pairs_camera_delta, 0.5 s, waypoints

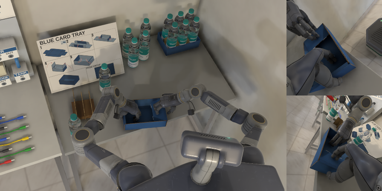R 103 84 1832, -23 52 82, -97 -13 -19, 44, tips 15 17 125, 24 76 126, 6 77 125, -10 41 65, -21 39 58. L -77 118 1845, -19 54 82, -98 -3 -20, 52, tips 15 -13 125, 24 -80 125, 6 -81 125, -10 -40 66, -21 -39 59. Base. Camera 1635, 7 -54 -84

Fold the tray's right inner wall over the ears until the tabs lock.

R: position x=+0 y=+2 z=+2 rotation rx=-0.2 ry=-2.6 rz=-6.7 grip=+1 thumb thumb_x=+0 thumb_y=-1 thumb_z=+0 index index_x=+0 index_y=+0 index_z=+0 middle middle_x=+0 middle_y=-1 middle_z=+0 ring ring_x=+1 ring_y=-1 ring_z=+1 little little_x=+0 little_y=+0 little_z=+2 | L: position x=+0 y=+4 z=+5 rotation rx=-0.2 ry=-0.5 rz=+0.5 grip=+3 thumb thumb_x=-1 thumb_y=-2 thumb_z=-1 index index_x=+1 index_y=-8 index_z=+0 middle middle_x=+0 middle_y=-2 middle_z=+1 little little_x=+0 little_y=+0 little_z=-1 | base forward=+0 left=+0 turn_left=+0.0
